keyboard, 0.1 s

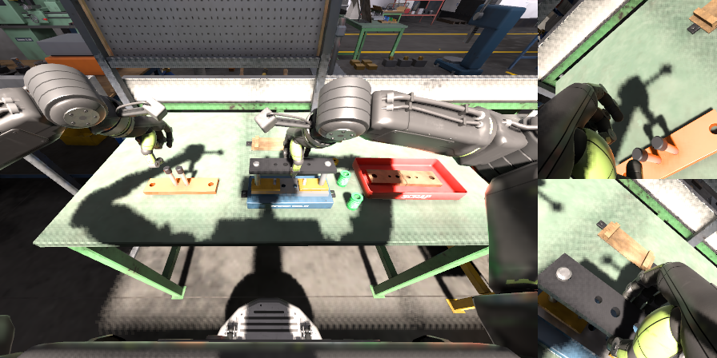R 57 312 329, -8 100 -2, -11 1 99, 42, tips 16 21 124, 22 78 125, 4 77 126, -12 75 122, -28 73 109. L -267 307 358, 0 100 0, 2 0 -100, 31, tips 16 -16 107, 16 -79 108, 6 -43 74, -10 -41 66, -22 -39 60. Base. Head 0 48. Camera 438, 0 74 67, 100 0 0

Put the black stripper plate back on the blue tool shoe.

R> f2 x15
